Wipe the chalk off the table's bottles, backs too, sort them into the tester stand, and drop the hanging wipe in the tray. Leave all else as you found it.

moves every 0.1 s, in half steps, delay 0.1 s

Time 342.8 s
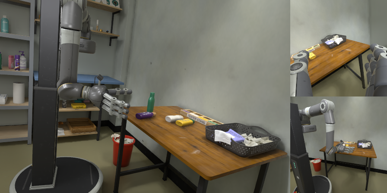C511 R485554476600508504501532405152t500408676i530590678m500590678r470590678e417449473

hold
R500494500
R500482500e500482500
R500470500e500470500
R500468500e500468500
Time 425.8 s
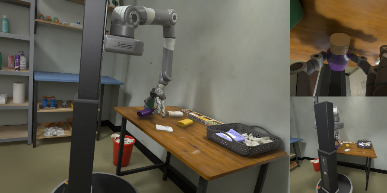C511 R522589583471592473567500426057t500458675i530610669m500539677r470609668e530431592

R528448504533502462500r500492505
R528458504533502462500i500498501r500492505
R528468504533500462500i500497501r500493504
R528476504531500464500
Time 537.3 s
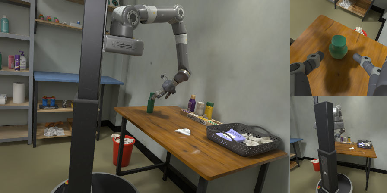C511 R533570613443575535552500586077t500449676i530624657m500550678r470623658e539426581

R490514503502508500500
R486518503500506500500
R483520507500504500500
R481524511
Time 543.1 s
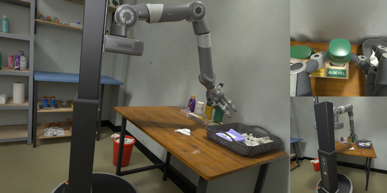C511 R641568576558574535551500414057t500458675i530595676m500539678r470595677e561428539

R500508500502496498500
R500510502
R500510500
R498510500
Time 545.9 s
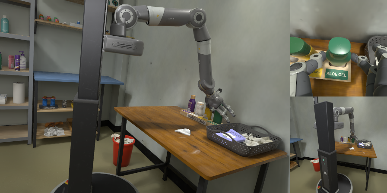C511 R642577577558572538554500416061t500456676i530595676m500541678r470595677e563437537

hold
Rt500498500m500502500
Rt500499500
hold
R498500498
R496498498
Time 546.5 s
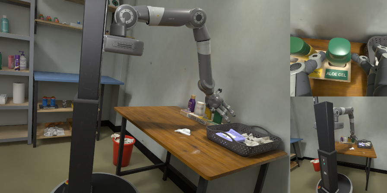C511 R642578577558572537554500416066t500454675i530595676m500543678r470595677e563437537

R494494496
R488484493
R481472487i500513493m500501500r500513493
R468458478i500517491r500517491
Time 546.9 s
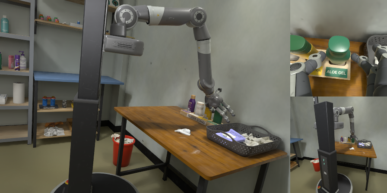C511 R640576576558572538554500416066t500454675i530595676m500543678r470595677e563435536

R454446469500502502500i500517490r500521487
R443442462500502504500i500515490r500516489e479424484
R429448453499504508500i500513490r500513490e475424482
R418464444497506514500i500510492r500509493
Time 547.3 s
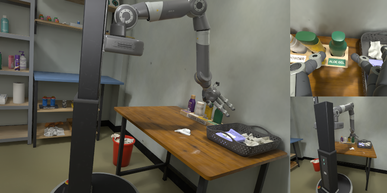C511 R632567570558573537553501415067t500454675i530611667m500544678r470613666e559421533

R410482437495508520500i500507495
R405500433492510523500r500502498
R403516433488510527500e485468489
R403528433486510529500r500501499e490480497
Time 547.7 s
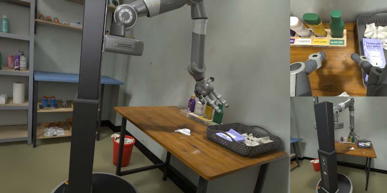C511 R610560555550581530547504412067t500453676i530624657m500544678r470624658e554408528

R407536435486510529500r500503497e496492498
R409544435486512529500e502506502
R410552437486512527500
R422556446484510525500
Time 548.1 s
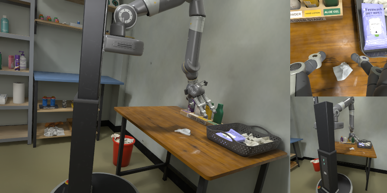C511 R589568541533592518538504408067t500453676i530625657m500544678r470622659e553406528

R437554457486508523500
R454548469489506517500
R473536480493504512500
R489520491496502506500
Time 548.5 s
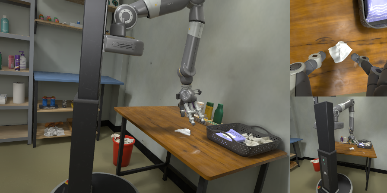C511 R575579531520598508532502405067t500453676i530625657m500544678r470622659e557414530

hold
R498500500
hold
Rt500501500m500499500r500503497
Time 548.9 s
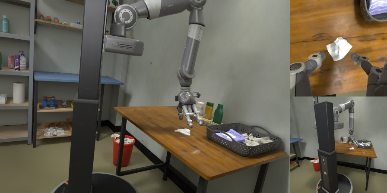C511 R572583529516598506531500405067t500453676i530625657m500544678r470622659e557416531

R502502500t500509500m500491500
R502504500t500512500m500488500
R500508500t500512500m500488500r500503497
R502512500t500512500m500488500
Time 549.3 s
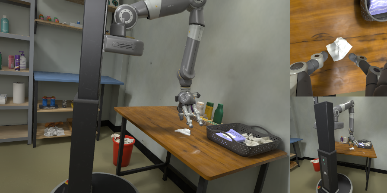C511 R573583529516598506531500405051t500461676i530625657m500536678r470621660e558416531

R502516500t500502500m500496499r500503497
R502520500t500510498i500496503m500484496r500501499
R504520500t500502500i500500499m500499500r500504496
R502522500t500510498i500497502m500487497r500502498
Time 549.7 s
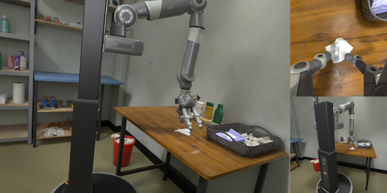C511 R573587529516598506531500405035t500468675i530624658m500527677r470620661e559420531

R504522500t500501501i500503498m500504502r500505496
R504522502t500506499i500499501m500491498r500503497e505522510
R502522502t500498501i500502499m500506502r500505496e505524510
R502524500r500505496e508524507
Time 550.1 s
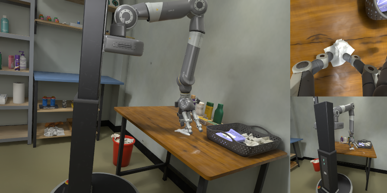C511 R574592530516599506531500405021t500474675i530623658m500519676r470620661e561425532

R500526500i500505496
R500524500t500499501i500503497r500503497
R500518500
R500512500
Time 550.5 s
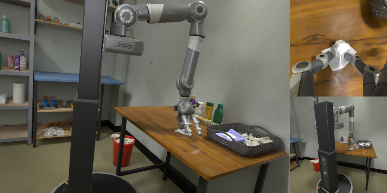C511 R574597530516599506531500405029t500472676i530624657m500525678r470624657e562430533

hold
R500506500
hold
Rm500501501
hold
Rt500505500m500496501
hold
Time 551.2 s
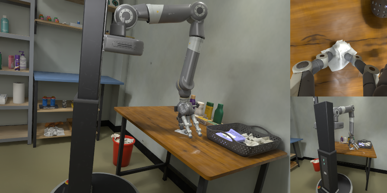C511 R574598530516598506531500405029t500473676i530625657m500525678r470625657e562431533

Rm500495500
Rt500505500m500495500
Rt500505500m500495500
Rt500505500m500496500
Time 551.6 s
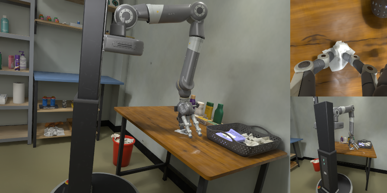C511 R574598530517598506531500405020t500476676i530625657m500520678r470625657e562431533

Rt500505500m500496500
Rt500506500m500496501
Rm500496500
Rt500506499m500495500
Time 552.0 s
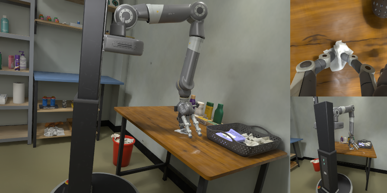C511 R574598530516598506531501405012t500479676i530625657m500515678r470625657e562431532

Rt500506500m500495500
Rt500506499m500495500
R500506496t500506500m500495500
Rt500506500m500495500
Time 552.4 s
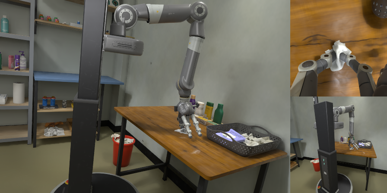C511 R574598530516598506531501405004t500483676i530625657m500510678r470625657e562431532

Rm500495500
Rt500507499m500494499
Rt500504498m500496498
Rt500512495i500496504m500485493r500496503
Rt500519491i500493506m500474486r500493506
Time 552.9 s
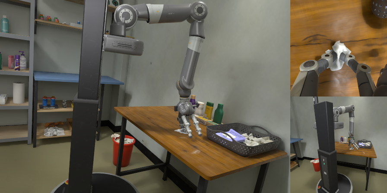C511 R574598530516598506531501405001t500484677i530625657m500509679r470625657e562431532

Rt500523489i500493506m500469482r500493506
Ri500492506m500469483r500492506
Ri500492506r500492506
Ri500492506r500492506
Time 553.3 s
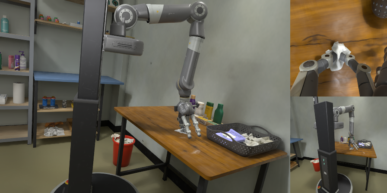C511 R574598530516598506531501405000t500485677i530616664m500508678r470616664e562431532

Ri500492505r500492505
Ri500492505r500492505
R502498496i500492505r500492505
R504484494i500492505r500492505
